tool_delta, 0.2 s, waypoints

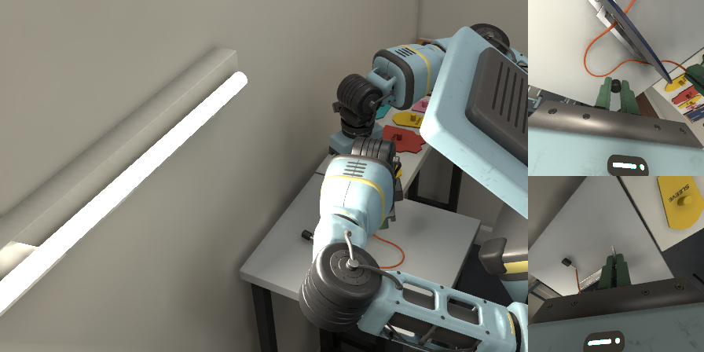R 122 878 1074, -6 100 1, 82 4 58, 5. L 164 876 927, 14 96 26, -3 -25 97, 17. Base. Camera 969, -5 63 78, 100 9 0

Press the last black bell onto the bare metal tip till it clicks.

R466494449509507430495 L527518454457466544483 B500500500
